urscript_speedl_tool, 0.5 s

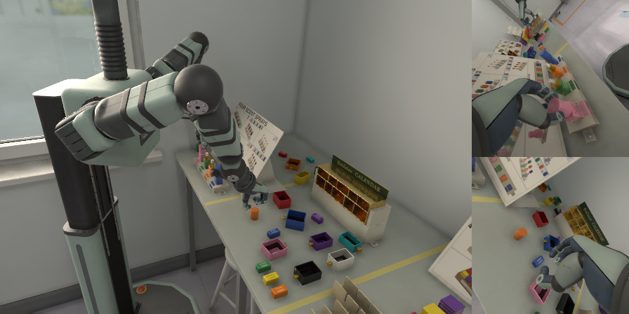R 67 581 790, -1 100 -1, 77 1 64, 12, tips 14 22 91, 14 57 91, 6 37 63, -8 34 56. L -140 608 1286, 0 100 0, -63 0 77, 24, tips 12 -21 104, 20 -58 105, 6 -58 105, -9 -36 46. Base. Camera 708, 1 46 89, 100 -2 0

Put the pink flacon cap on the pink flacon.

speedl(in_tool([0.000, 0.000, 0.000, 0.00, 0.00, 0.00]), a=5) # right
rq_move(217) # right
set_thumb([0.000, 0.000, 0.000]) # right
set_index([0.000, 0.000, 0.000]) # right
set_middle([0.000, 0.000, 0.000]) # right
set_ring([0.000, 0.000, 0.000]) # right
speedl(in_tool([-0.002, 0.002, -0.039, 0.00, 0.00, 0.00]), a=5) # left
rq_move(156) # left
set_thumb([0.000, 0.011, 0.002]) # left
set_index([0.001, -0.011, 0.001]) # left
set_middle([0.000, -0.009, 0.001]) # left
set_ring([0.000, 0.000, 0.000]) # left
set_base([0.000, 0.000, 0.000])
